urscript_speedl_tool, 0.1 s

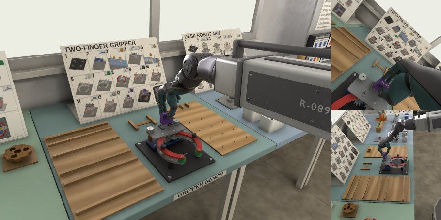R 22 402 712, -2 100 1, -55 -2 84, 15, tips 15 32 121, 23 63 123, 6 63 123, -8 29 64, -17 31 56. Base. Camera 510, 2 48 88, 100 -5 0

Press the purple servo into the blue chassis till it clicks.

speedl(in_tool([0.001, 0.001, 0.012, 0.00, 0.00, 0.00]), a=5)
rq_move(254)
set_thumb([0.000, 0.000, 0.000])
set_index([0.000, 0.000, 0.000])
set_middle([0.000, 0.000, 0.000])
set_ring([0.000, 0.000, 0.000])
set_little([0.000, 0.000, 0.000])
set_base([0.000, 0.000, 0.00])
